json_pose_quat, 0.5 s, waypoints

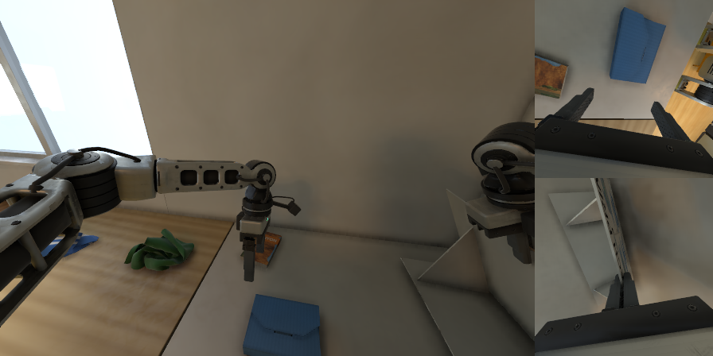R 460 -376 277, -1 -49 -87, -1 -87 49, 3. L 448 113 167, -26 0 -97, -97 -2 26, 100. Base. Camera 130 18 533, 89 18 -41, 20 -98 0
{"right": {"position": [0.460, -0.376, 0.277], "rotation": [0.255, 0.967, -0.005, -0.006], "gripper": 0.003}, "left": {"position": [0.448, 0.113, 0.167], "rotation": [0.092, 0.708, -0.694, -0.091], "gripper": 0.100}, "base": [0.000, 0.000, 0.000]}

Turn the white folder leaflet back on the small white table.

{"right": {"position": [0.432, -0.321, 0.302], "rotation": [0.254, 0.946, -0.194, -0.052], "gripper": 0.000}}
